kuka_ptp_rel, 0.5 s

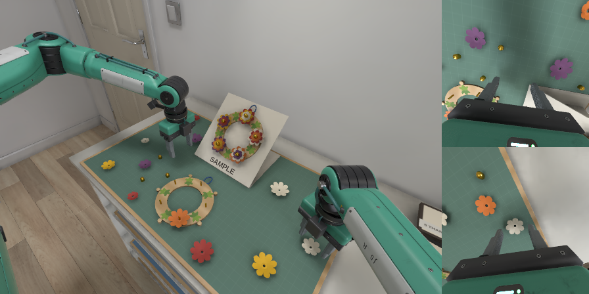R joints 85 49 -96 95 -94 80 -121, 616 -283 50, 0 0 -100, -21 -98 0, 56. L joints 91 42 -102 102 88 -79 -23, 581 197 67, -1 0 -100, 99 11 -1, 70. Torso joints 610. Base. Camera 266 -315 574, 53 54 -65, 72 -70 1

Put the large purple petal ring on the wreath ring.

R: PTP_REL {A1 -0.06, A2 0.02, A3 -0.03, A4 0.03, A5 -0.06, A6 -0.08, A7 0.02}
L: PTP_REL {A1 -1.47, A2 -3.18, A3 1.29, A4 -18.34, A5 2.50, A6 -0.57, A7 -14.37}
SET_torso({t1 0.8})
